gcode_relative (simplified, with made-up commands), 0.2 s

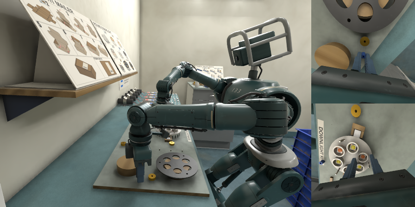R 461 21 66, 1 0 -100, 86 51 1, 39. L 521 387 36, 0 1 -100, -31 95 1, 12. Base. Camera 455 828 392, 5 -97 -25, -100 -6 3

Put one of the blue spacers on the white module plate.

T1 G91 G1 X2.4 Y-2.9 Z19.7 A-0.1 B0.2 C0.3 S38.8
T2 G91 G1 X-1.4 Y-20.6 Z19.3 A0.0 B0.0 C-1.2 S9.0
